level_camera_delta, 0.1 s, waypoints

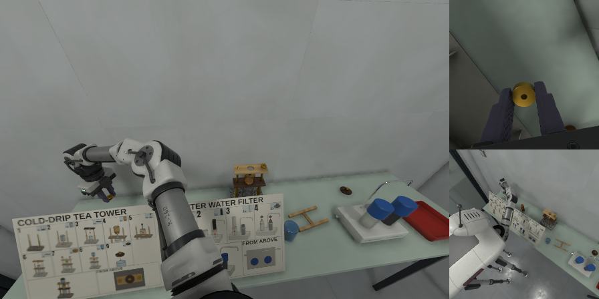R -497 534 415, 1 100 0, 19 0 98, 25. Base. Camera 700, 0 57 82, 100 0 0

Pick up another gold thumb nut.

R501500500500500500476 B500486500
